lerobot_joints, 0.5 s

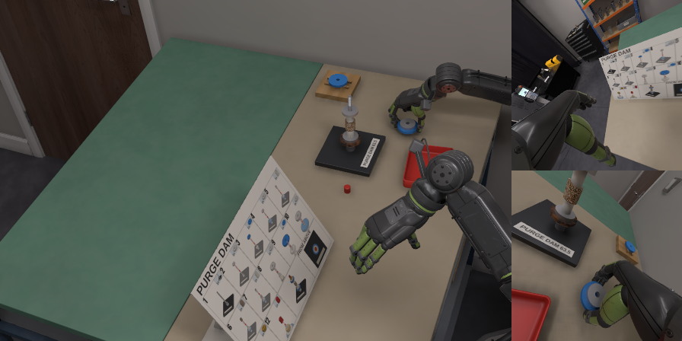R joints 128 139 -110 122 51 -77 29, 214 -597 26, 0 1 -100, 70 -71 -1, 52, tips 15 10 124, 24 77 125, 6 78 125, -10 42 56, -22 42 51. L joints 114 21 -70 81 -105 103 -125, 525 75 365, 0 0 -100, -100 0 0, 96, tips 15 12 123, 21 -106 124, 4 -106 125, -13 -107 122, -28 -104 102. Torso joints 397. Base. Camera 838 887 1459, -8 -71 -70, -97 21 -10
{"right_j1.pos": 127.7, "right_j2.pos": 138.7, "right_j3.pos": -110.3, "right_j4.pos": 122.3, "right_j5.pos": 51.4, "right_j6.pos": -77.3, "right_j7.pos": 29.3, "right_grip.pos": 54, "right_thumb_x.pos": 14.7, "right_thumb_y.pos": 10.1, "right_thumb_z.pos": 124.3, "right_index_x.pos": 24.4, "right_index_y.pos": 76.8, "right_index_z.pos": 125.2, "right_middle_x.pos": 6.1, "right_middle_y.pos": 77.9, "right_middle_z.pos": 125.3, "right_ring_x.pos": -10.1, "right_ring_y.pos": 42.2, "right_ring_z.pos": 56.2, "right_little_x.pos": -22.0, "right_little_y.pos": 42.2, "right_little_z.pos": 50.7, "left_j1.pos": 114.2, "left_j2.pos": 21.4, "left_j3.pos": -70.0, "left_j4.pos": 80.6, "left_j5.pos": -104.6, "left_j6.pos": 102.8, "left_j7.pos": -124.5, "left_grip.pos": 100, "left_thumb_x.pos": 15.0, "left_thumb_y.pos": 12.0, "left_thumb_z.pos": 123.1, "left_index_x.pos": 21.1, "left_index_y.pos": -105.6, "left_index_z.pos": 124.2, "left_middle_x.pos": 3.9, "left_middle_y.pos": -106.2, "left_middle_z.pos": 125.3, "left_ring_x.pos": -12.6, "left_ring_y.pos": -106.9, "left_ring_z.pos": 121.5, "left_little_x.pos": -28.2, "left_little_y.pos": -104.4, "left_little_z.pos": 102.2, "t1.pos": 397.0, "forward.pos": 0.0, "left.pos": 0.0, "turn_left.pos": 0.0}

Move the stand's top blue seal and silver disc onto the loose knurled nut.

{"right_j1.pos": 127.5, "right_j2.pos": 138.9, "right_j3.pos": -110.3, "right_j4.pos": 122.5, "right_j5.pos": 51.1, "right_j6.pos": -76.9, "right_j7.pos": 29.1, "right_grip.pos": 59, "right_thumb_x.pos": 14.9, "right_thumb_y.pos": 6.6, "right_thumb_z.pos": 124.4, "right_index_x.pos": 24.3, "right_index_y.pos": 80.0, "right_index_z.pos": 125.3, "right_middle_x.pos": 6.1, "right_middle_y.pos": 80.9, "right_middle_z.pos": 125.3, "right_ring_x.pos": -10.2, "right_ring_y.pos": 42.4, "right_ring_z.pos": 56.1, "right_little_x.pos": -21.5, "right_little_y.pos": 41.7, "right_little_z.pos": 50.9, "left_j1.pos": 114.2, "left_j2.pos": 21.3, "left_j3.pos": -70.0, "left_j4.pos": 80.6, "left_j5.pos": -104.6, "left_j6.pos": 102.8, "left_j7.pos": -124.5, "left_grip.pos": 100, "left_thumb_x.pos": 15.0, "left_thumb_y.pos": 12.0, "left_thumb_z.pos": 123.1, "left_index_x.pos": 21.1, "left_index_y.pos": -105.6, "left_index_z.pos": 124.2, "left_middle_x.pos": 3.9, "left_middle_y.pos": -106.2, "left_middle_z.pos": 125.3, "left_ring_x.pos": -12.6, "left_ring_y.pos": -106.9, "left_ring_z.pos": 121.5, "left_little_x.pos": -28.2, "left_little_y.pos": -104.4, "left_little_z.pos": 102.2, "t1.pos": 397.0, "forward.pos": 0.0, "left.pos": -0.2, "turn_left.pos": 0.0}
